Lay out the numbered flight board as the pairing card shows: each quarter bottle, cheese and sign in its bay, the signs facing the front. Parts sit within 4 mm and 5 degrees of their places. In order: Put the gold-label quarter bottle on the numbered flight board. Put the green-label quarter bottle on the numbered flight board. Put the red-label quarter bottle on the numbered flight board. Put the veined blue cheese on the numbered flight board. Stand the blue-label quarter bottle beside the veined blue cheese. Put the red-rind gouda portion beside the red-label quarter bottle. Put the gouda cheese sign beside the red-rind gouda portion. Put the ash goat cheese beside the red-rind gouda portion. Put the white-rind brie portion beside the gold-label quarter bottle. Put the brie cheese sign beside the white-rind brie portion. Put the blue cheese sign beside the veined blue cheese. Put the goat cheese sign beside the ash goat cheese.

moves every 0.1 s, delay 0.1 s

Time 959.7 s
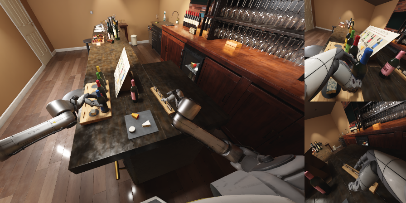C544 R518615383435557550560500580030t513519634i516583635m507547580r489543571e599629292 L412630386571563532540501409044t513480634i527419635m507421635r488453560e359586263 E482544

Li500499500m500499500
Lt499504500i500495500m500495500
Lt499508500i499492500m500492500r500502505
Lt499509500i499490500m500490500r501503507
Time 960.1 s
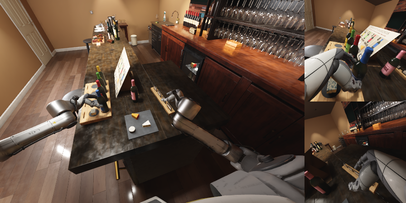C544 R518615383435557550560500580030t513519634i516583635m507547580r489543571e599629292 L412631386571563532540500409053t513484634i527414635m507415635r489454562e360586263 E482544

Lm500492500r501503507
Lm500496500r500501506
Li499500500r500500504
Li500501500
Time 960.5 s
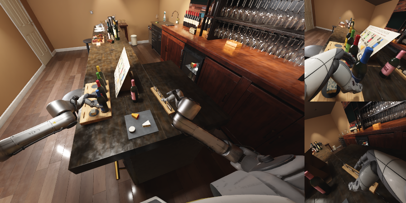C544 R518615383435557550560500580030t513519634i516583635m507547580r489543571e599629292 L412631386571563532540500409066t512490634i526408635m507408635r489457570e360586263 E482544

hold
Lt500499500
hold
hold
hold
L501499499
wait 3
L495494497
L487490494
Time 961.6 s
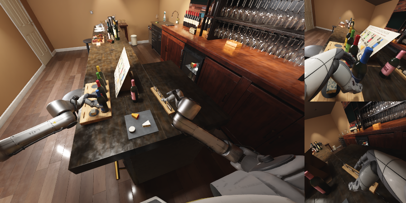C544 R518615383435557550560500580030t513519634i516583635m507547580r489543571e599629292 L411630386571563532540500409065t512490634i526409635m507408635r489457571e359585262 E482544

L476484491
L471482489
L479486491
hold
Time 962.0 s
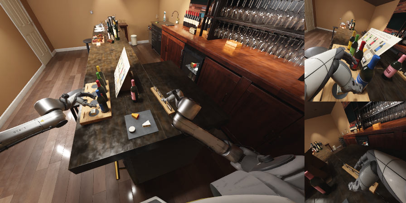C544 R518615383435557550560500580030t513519634i516583635m507547580r489543571e599629292 L402624383571563532541501409065t512490634i526409635m507408635r489457571e354576259 E482544

hold
L502499500499500500500
hold
hold
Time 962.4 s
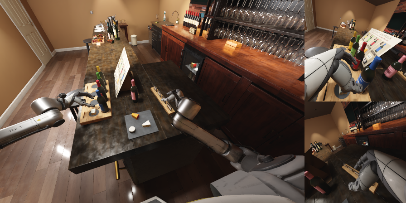C544 R518615383435557550560500580030t513519634i516583635m507547580r489543571e599629292 L401624383571563531540500409065t512490634i526409635m507408635r489457571e354575259 E482544

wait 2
Lt500501500i499499500m500501500
Lt499505501i497494501m499512497
Lt498512501i494486501m498535478
Lt497516500i493484500m499541458
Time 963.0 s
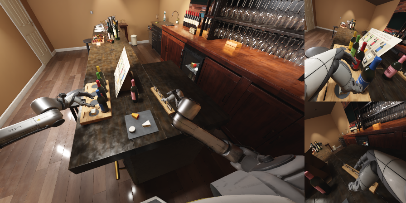C544 R518615383435557550560500580030t513519634i516583635m507547580r489543571e599629292 L401624383571563531540500409067t511493634i524404636m506417633r489457571e354575259 E482544

Lt498514499i494487498m501527454
Lt499508498m501510470
Lm501501488
Lm501501495
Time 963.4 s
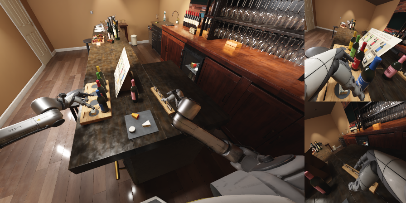C544 R518615383435557550560500580030t513519634i516583635m507547580r489543571e599629292 L401624383571563531540500409073t509509633i517388634m506453583r489457571e354575259 E482544

Lt500501500
hold
hold
hold
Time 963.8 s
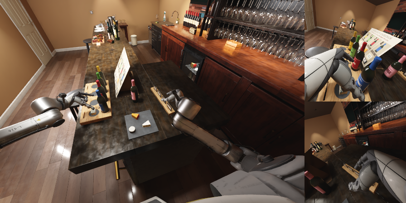C544 R518615383435557550560500580030t513519634i516583635m507547580r489543571e599629292 L401624383571563531540500409074t509510633i517388634m507453580r489457571e354575259 E482544

hold
L504478498501499500500t500498501i499506501
L508457496501498500500t501494501i500510501e494481497
L510444495501498500500t502491501i500511501
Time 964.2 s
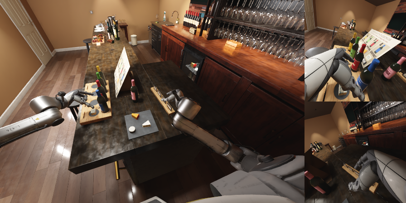C544 R518615383435557550560500580030t513519634i516583635m507547580r489543571e599629291 L403616382570563533542500409067t509507634i516394635m507453580r489457571e353572257 E482544

L512445494500497500500t502490500i500510500
L516448493500495499500t502490500i500510500
L522452491500493499500t502491500i500510500
L531460488500489499500t502491500i500504500
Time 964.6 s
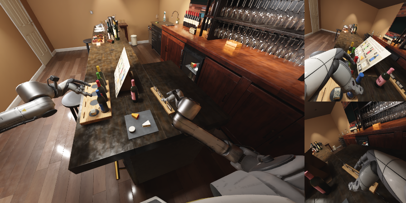C544 R518615383435557550560500580030t513519634i516583635m507547580r489543571e599629292 L410593379568563539550500413046t511493634i517409636m507453580r489457571e351565256 E482544

L540467484501486499500t501496500i500503500e507511511
L547477481501484499500t501497500
L551485480501482499500t500499500i500503500
L553495479501481499500t500490499i500511499m500500498r500500498
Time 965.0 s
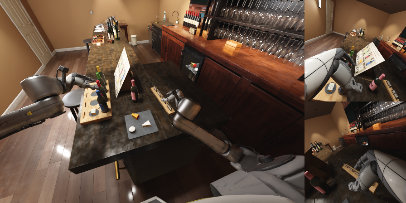C544 R518615383435557550560500580030t513519634i516583635m507547580r489543571e599629292 L425585374559562553567500426041t512489634i517411636m507453580r489457571e355572263 E482544

L554501480502481498500t500499500i499500500m499500500r500500501e535530543
L553510480502482499500t500501500i500497500m500500501r500500501e542531545
L551518481501482499500t500503500e549533544
L545528482501484499500e550535535
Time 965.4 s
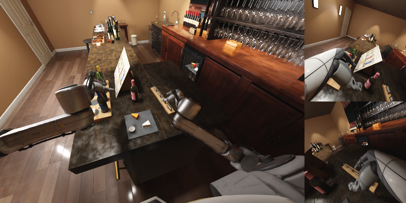C544 R518615383435557550560500580030t513519634i516583635m507547580r489543571e599629292 L445588366544559568584500446039t512487634i516411635m507453580r489457571e371584280 E482544

L539537485501487500500e550545521
L530546488501490500500e548560502
L522551491500493500500e546568485
L514553493500495500500e539565471
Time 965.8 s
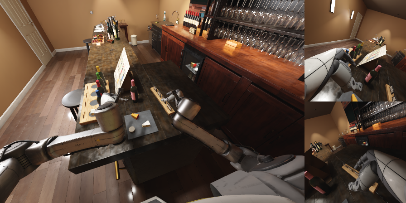C544 R518615383435557550560500580030t513519634i516583635m507547580r489543571e598629292 L457605362533558575591500459039t512487634i516411635m507453580r489457571e389606282 E482544

L509553494500497500500e531554466
L506553495501497500500e525545464
L506554496e519534469
L506554496500498499500e513523476
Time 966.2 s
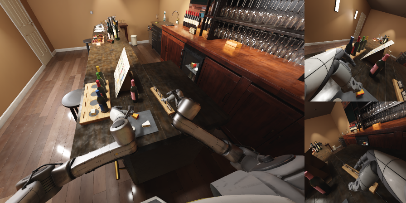C544 R518615383435557550560500580030t513519634i516583635m507547580r489543571e598629292 L461627361529558576593501464039t512487634i516411635m507453580r489457571e401626269 E482544

L505549496500498499500e508515483
L503531497e504508491
L500511498
hold
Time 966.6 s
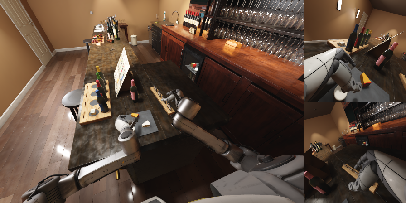C544 R518615383435557550560500580030t513519634i516583635m507547580r489543571e598629292 L462640360528557577594500465039t512487634i516411635m507453580r489457571e403630264 E482544

L499499498
hold
hold
L499499499
L498499499
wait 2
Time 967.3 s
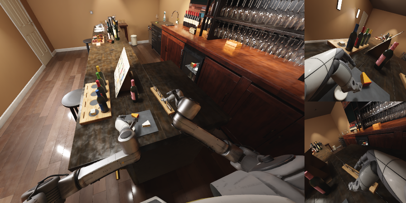C544 R518615383435557550560500580030t513519634i516583635m507547580r489543571e598629292 L462640360528557577594500465039t512487634i516411635m507453580r489457571e403630264 E482544

hold
L504508510
L508517522500499500500e518503508
L509521526e522503509
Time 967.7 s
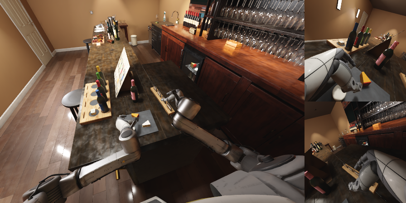C544 R518615383435557550560500580030t513519634i516583635m507547580r489543571e599629292 L463644365528557577594500466039t512487634i516411635m507453580r489457571e406630266 E482544

L508518523e522505505
L506512517e519505502
L504508511e516505500
L501504505501500500500
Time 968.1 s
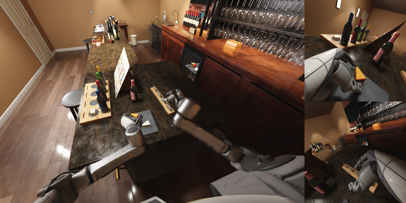C544 R518615383435557550560500580030t513519634i516583635m507547580r489543571e598629292 L466650373528558577594500466039t512487634i516411635m507453580r489457571e413632266 E482544

hold
hold
Lt500498500i500502500
Lt501495500i500505500
hold
